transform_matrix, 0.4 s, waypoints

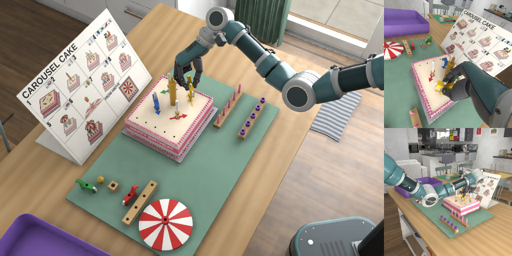R 584 -449 156, 0 38 -93, 100 -1 0, 9, tips 15 34 124, 24 57 126, 6 59 125, -10 43 56, -22 42 51. Base. Camera 708 385 1143, -9 -56 -82, -99 16 0
matrix: 0.007 1.000 0.001 0.584 0.925 -0.007 0.379 -0.449 0.379 -0.001 -0.925 0.156; gripper: 0.009; thumb: 0.015 0.034 0.124; index: 0.024 0.057 0.126; middle: 0.006 0.059 0.125; ring: -0.010 0.043 0.056; little: -0.022 0.042 0.051
base: 0.000 0.000 0.000

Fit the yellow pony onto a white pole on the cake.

matrix: 0.007 1.000 0.002 0.584 0.925 -0.007 0.379 -0.448 0.379 -0.001 -0.925 0.145; gripper: 0.000; thumb: 0.017 0.049 0.120; index: 0.022 0.048 0.123; middle: 0.006 0.054 0.123; ring: -0.010 0.042 0.056; little: -0.021 0.041 0.052
base: 0.000 0.000 0.001
